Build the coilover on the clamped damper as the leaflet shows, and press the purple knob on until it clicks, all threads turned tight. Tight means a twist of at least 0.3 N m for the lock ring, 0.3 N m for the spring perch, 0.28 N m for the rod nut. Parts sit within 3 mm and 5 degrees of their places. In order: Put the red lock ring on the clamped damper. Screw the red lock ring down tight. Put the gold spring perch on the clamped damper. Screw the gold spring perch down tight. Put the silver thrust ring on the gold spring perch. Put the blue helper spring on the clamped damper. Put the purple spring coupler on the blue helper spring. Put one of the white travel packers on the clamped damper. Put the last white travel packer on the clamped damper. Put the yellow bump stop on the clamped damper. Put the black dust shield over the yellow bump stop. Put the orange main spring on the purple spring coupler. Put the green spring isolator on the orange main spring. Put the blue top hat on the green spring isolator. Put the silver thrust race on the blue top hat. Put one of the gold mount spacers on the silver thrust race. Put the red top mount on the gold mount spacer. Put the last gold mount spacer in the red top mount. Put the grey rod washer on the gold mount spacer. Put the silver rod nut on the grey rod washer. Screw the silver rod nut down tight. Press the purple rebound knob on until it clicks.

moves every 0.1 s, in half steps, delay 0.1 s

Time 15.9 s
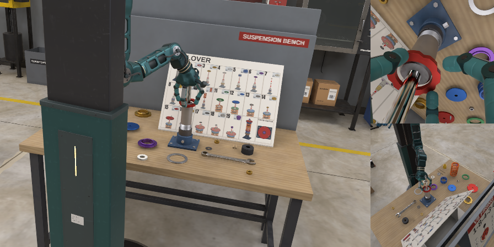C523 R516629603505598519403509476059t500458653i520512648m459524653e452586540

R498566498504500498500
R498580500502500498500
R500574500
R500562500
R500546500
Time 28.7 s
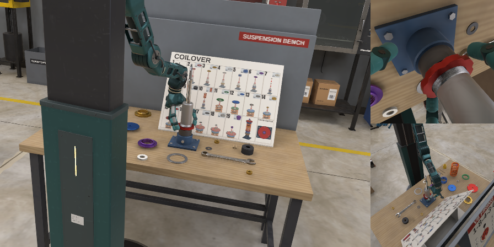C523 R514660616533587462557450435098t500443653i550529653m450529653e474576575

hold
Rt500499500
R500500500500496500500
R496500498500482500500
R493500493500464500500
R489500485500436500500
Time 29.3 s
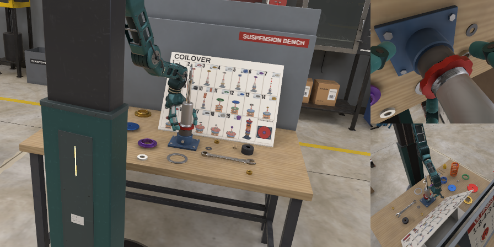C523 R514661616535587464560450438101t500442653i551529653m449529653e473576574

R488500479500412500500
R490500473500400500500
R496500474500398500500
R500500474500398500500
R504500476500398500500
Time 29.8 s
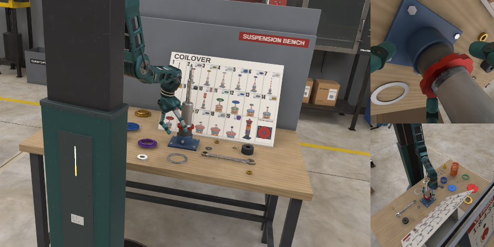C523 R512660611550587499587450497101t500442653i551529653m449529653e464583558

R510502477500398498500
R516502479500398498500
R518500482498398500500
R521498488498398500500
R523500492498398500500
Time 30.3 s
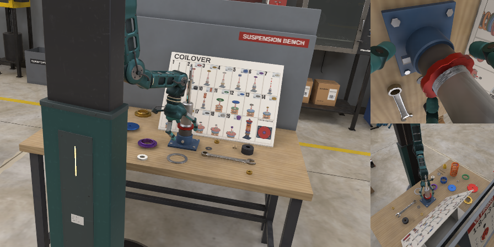C523 R514661606530586540553450568101t500442653i551529653m449529653e462585550

R524502496500398498500
R524500500500398498500
R524500502498398500500
R523500508498398500500
R521500512500400500500t500502500i498499500m502499500
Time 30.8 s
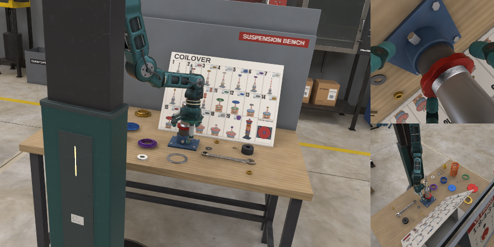C523 R520661606486586548475450583101t500442653i551529653m449529653e473582555

R517498514500414498500t500508500i493496500m507496500
R513498511498434498500t500511500i490494500m510494500
R505500507498464500500i490494500m510494500
R502498502500488500500t500510500i501501500m506497500
Rt500511500m498501500
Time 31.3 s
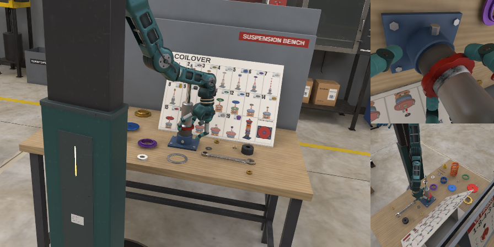C523 R523661608458587528429450549085t500451653i546527653m456525653e486575565

Rt500504500i499500500m501499500
R498500500500502500500t500500499i493496499m506496499
R496500498500512500500t500502498i487492498m513492498
R495500493500528500500t500508497i482490497m518490496
R489500489500554500500t500508498
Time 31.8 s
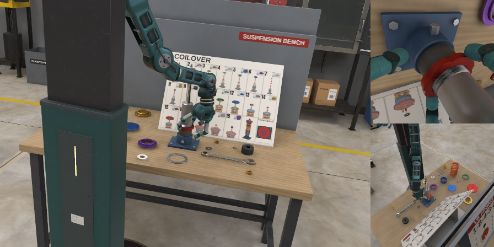C523 R523661608459587529430450551080t500458652i545526652m456525653e485576564

R483500486500576500500m517490497
R479500488500588500500
R477500490500592500500
R476500494500592500500
R476500500500592500500
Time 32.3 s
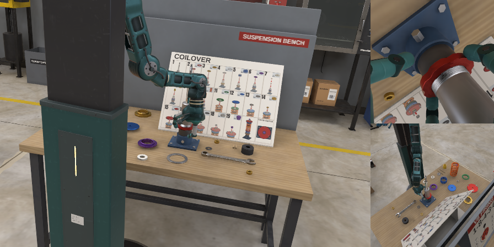C523 R519661606487587548478450584074t500466650i544526652m457525652e472582555

R476500504502592500500
R477500508502590500500
R479500512500590500500
R481500514500590500500
R484500519502592500500
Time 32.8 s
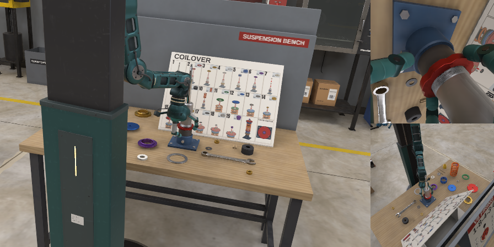C523 R514661606528587541548450572074t500466650i544525652m456525653e462585550

R486500521502592500500
R490500521500592500500
R494500524500590500500
R498500524500590500500
R502500524502592502500
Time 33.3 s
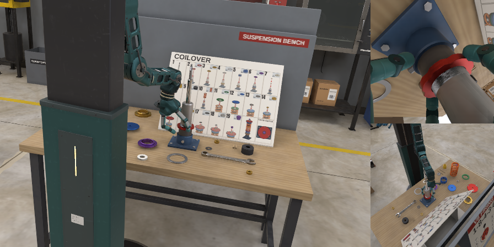C523 R512661611550586506585449512074t500466650i544525652m456525653e463583556

R506500523502592502500
R510500523500590500500
R510500519500578500500t500496501i488493499m514492498
R511500513500564500500t500486502i497499500m504498499
R507500509500538500500t500478502i505503500m495503500
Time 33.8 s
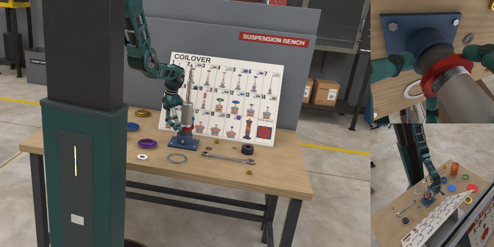C523 R513661615539586468567450446074t500466650i544525652m456525653e471578571

R502500502500514500500t500480501i507504500m494504500
Ri507504500m494503500
Rt500495500i504502500
Rm499501500
hold
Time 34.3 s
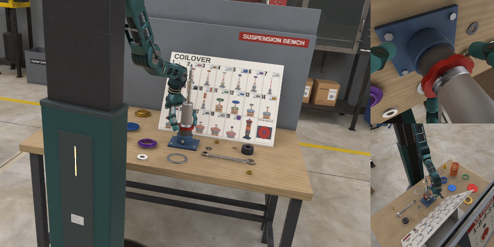C523 R513661616533586462557450435100t500442652i551529652m449529653e473576575

R500500500500494500500
R496500496500478500500
R493500491500456500500
R490500483500426500500
R488500477500406500500
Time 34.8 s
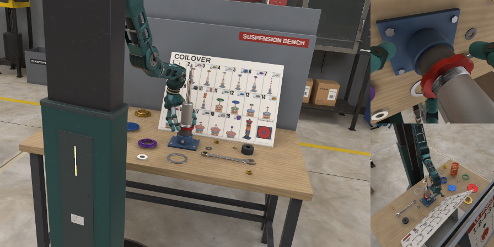C523 R513661615539586468567450445101t500442652i551529652m449529653e471578571

R490500473500400500500
R498500474500398500500
R504500474500398500500
R506502476498398500500
R510502479498398500500
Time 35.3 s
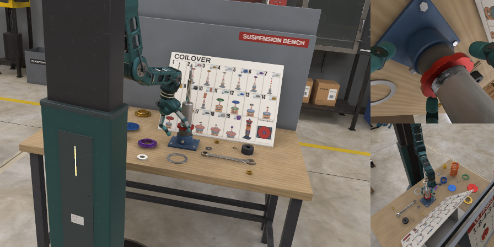C523 R512661610549587511585450518101t500442652i551529652m449529653e463584555

R516500481500398500500
R518500484500398500500
R521500488500398498500
R525500492500398498500
R524500496498398500500
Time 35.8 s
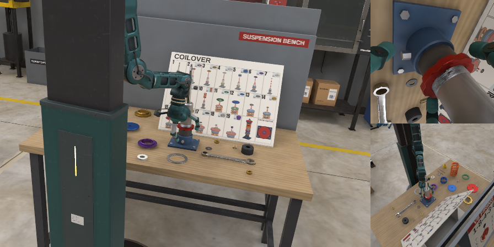C523 R516661606520586546535449579101t500442652i551529652m449529653e463584550

R526500502498398500500
R524500506498398500500
R521500510500398500500
R521498512500404498500t500505500i496498500m504498500
R515498511500420498500t500511500i491495500m508495500
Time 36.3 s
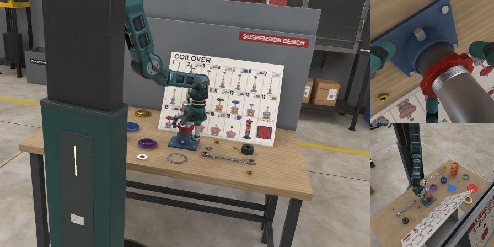C523 R521661607474586543456449574101t500442652i551529652m449529653e478580558

R509500511498442498500t500512500i489494500m510494500
R503500506498470500500t500511500i489494500m510494500
Rt500511500i501500500m499500500
Rt500504500i499500500m501499500
Ri494497499m507496499
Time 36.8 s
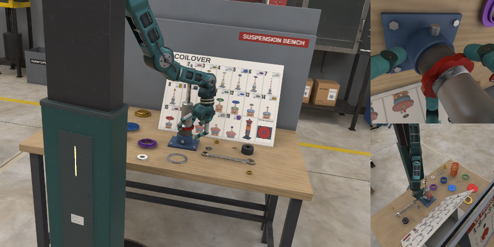C523 R523661608458587528428450549082t500457652i545526653m455526653e486575565

R500500498500504500500t500503499i487493498m513492498
R496500496500516500500t500508498i482490497m518489497
R495500493500532498500
R489500489500558500500
R483500486502580500500
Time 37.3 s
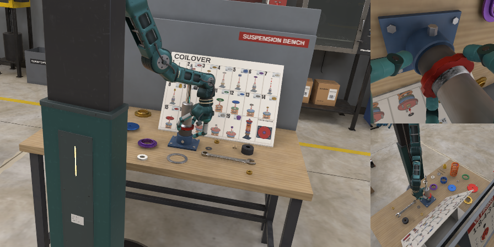C523 R522661608463587532434450557075t500465651i544526652m456525652e483577563

R479500488502590500500
R477500492500592500500
R476500496500592502500
R476500500500592502500
R476500504500592500500
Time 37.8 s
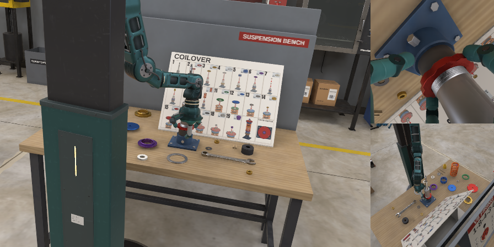C523 R519661606493587549487450586074t500466650i544525652m456525653e469583553

R477500508500592500500
R479500512502590500500
R483500514502590500500
R484500519500592500500
R488500521500592500500
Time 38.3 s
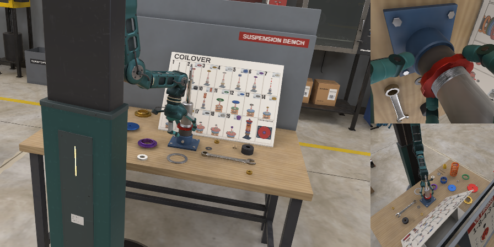C523 R513661607536586535561450561074t500466650i544525652m456525653e461585550

R492500521502592500500
R496500524502592500500
R498500524500592500500
R502500524500590500500
R508500523502590500500
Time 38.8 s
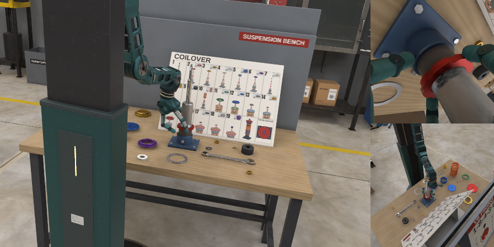C523 R512661612550586496586449494074t500466650i543525652m456526653e465583560

R510500521502588500500t500499500
R510500517502576502500t500494501i490494499m512493498
R509500513500560502500t500483502i500500501m502499499
R505498507500534500500t500478502i506504501m495503500
Rt500482501i507504500m494503500
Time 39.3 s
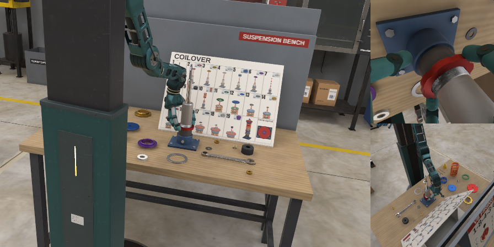C523 R514661616535587464560450438079t500460651i544525652m455526653e473576574

Rt500490500i507504500m494503500
Ri504502500m497502500
Ri501501500
R500502500
R498502498500492500500m501500500
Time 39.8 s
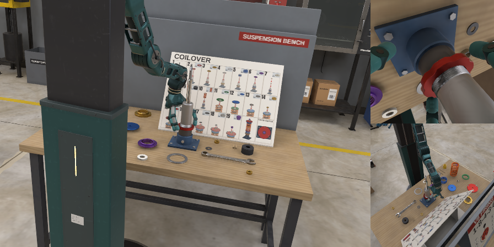C523 R514661616533586462557450435101t500442652i551530653m449529653e473576575

R496500496500476500500
R491500489500450500500
R488500483500422500500
R488500475500404500500
R494500473500398500500
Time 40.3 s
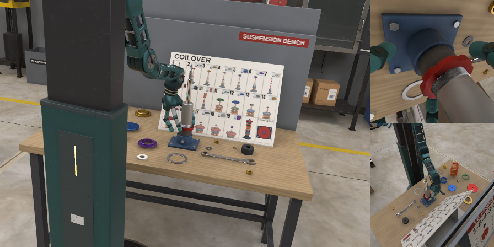C523 R512661614544587476576450459100t500442652i551529653m449529653e469580567

R498500474500398500500
R504500476498398500500
R508500477498398500500
R512502479500398500500
R516502481500398500500
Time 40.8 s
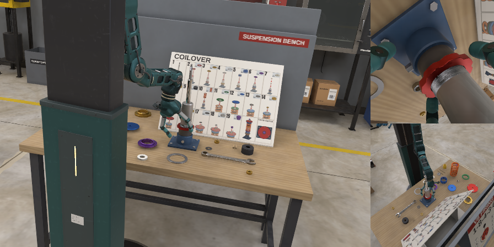C523 R512661609545587521578450537100t500442652i551529653m449529653e462584552

R520500484500398498500
R523500488500398498500
R523500492498396500500
R524500498498398500500
R526500502498398500500
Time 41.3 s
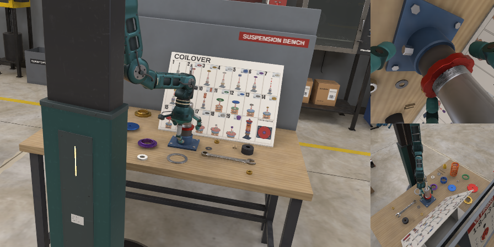C523 R517661605509586550516450585100t500442652i551529653m449529653e466584551

R524500506500398500500
R523498512500398498500
R519498514500406498500t500505500i495497500m504497500
R513500513498422498500t500511500i491495500m509495500
R507500509498448500500i490494500m510494500
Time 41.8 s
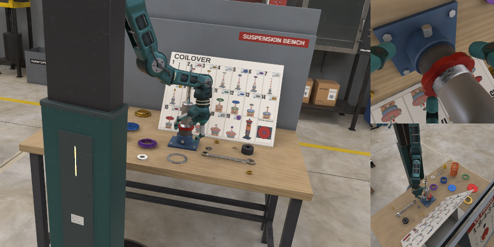C523 R522661607466586537442449564099t500443652i550529653m450529653e481578561

R504498504500478500500t500510500i499500500m510494500
R500498500t500511500i501501500m499500500
R500500498500500498500t500511500
Rt500500499i494497499m505497499
Rt500501499i488493499m512493498
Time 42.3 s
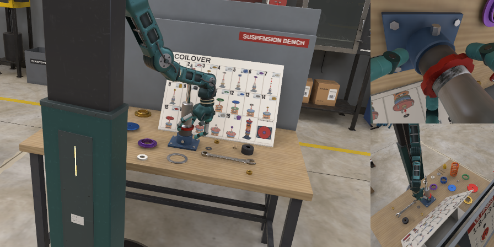C523 R523661608459587528428450548081t500460652i547527653m455526653e486575565

R498500500500506500500t500504498i483490498m518490497
R496500496500518500500t500507499i483490498m518490497
R493500491500538500500t500505499
R487500489500564500500
R481500486500582500500
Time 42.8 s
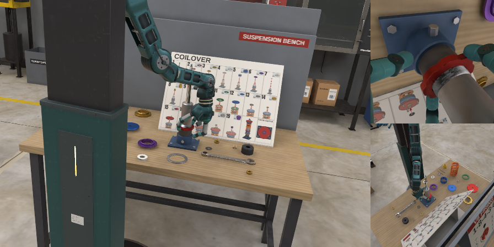C523 R522661608463587533435450558075t500465651i545526652m457525652e483577562

R479500488502590500500
R477500492502592502500
R476500498500592502500
R476500502500592500500
R475500506500592500500
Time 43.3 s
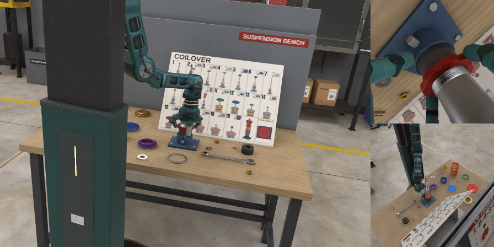C523 R518661605499587550498450587074t500466650i544526652m456525652e469583553

R477500510500592500500
R479500512500590500500
R482500516502590500500
R484500519502592500500
R488500521500592500500
